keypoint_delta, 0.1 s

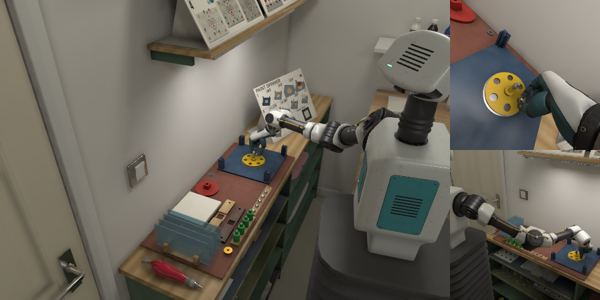R 142 923 1422, 0 100 0, -95 0 33, 4, tips 15 33 125, 16 60 126, 7 44 67, -10 41 60, -21 40 55. Base. Camera 970, -1 54 84, 100 1 0

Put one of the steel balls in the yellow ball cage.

R500500500504500499495500501t500497500i500503500m500500500r500499501l500500500 B500500500
